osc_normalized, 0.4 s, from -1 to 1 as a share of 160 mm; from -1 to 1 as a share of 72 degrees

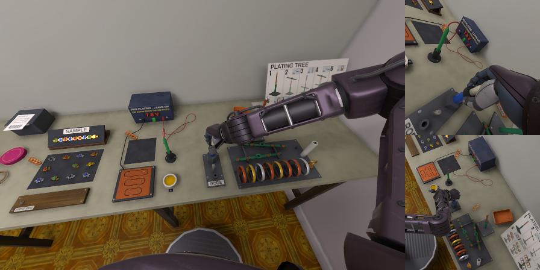R 436 10 126, 0 -1 -100, 81 59 -1, 20, tips 14 24 104, 20 56 105, 5 57 105, -8 33 51, -18 33 46. Base. Head 7 51. Camera 127 8 560, 63 8 -78, 13 -99 0

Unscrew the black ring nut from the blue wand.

[-0.003, 0.003, 0.001, 0.003, -0.001, 0.217, 0.52, -0.008, -0.131, 0.044, 0.007, 0.053, 0.013, 0.000, 0.059, 0.019, 0.001, -0.002, 0.001, -0.003, 0.000, 0.006, 0.000, 0.000, 0.000, 0.000, 0.000]
